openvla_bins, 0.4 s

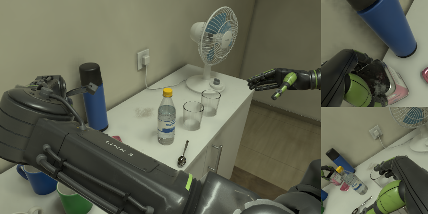R 323 -59 742, -87 48 -9, -36 -51 78, 93, tips 15 -7 125, 21 101 126, 4 100 125, -13 101 122, -27 98 105. L -301 62 784, -2 84 54, 33 51 -79, 69, tips 15 -9 125, 21 -94 127, 4 -92 125, -13 -91 121, -28 -92 108. Camera 585, 2 -84 -55

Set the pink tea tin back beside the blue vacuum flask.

127 128 128 128 128 128 246 128 128 128 128 128 128 128 128 128 128 128 128 128 128 128 127 124 126 128 128 128 244 128 150 127 128 118 126 128 114 128 128 119 128 128 119 124
